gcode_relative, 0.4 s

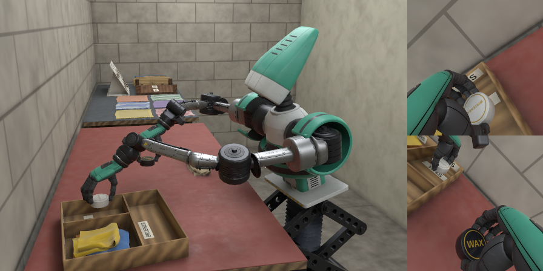R 522 -250 125, 11 1 -99, 99 7 12, 53, tips 14 14 124, 21 82 125, 4 82 126, -13 77 122, -28 79 109. L 729 -64 79, 11 0 -99, -99 6 -11, 53, tips 15 -15 124, 21 -82 125, 4 -83 126, -12 -76 122, -28 -79 109. Base. Camera 856 1188 641, -35 -89 -28, -93 36 0

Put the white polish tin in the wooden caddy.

T1 G91 G1 X0.0 Y0.0 Z0.0 A0.0 B0.0 C0.0 S38.0
T1 M100 (middle) 0.6 -0.7 -1.6
T2 G91 G1 X-1.3 Y-1.4 Z-20.5 A0.0 B0.0 C0.0 S37.5
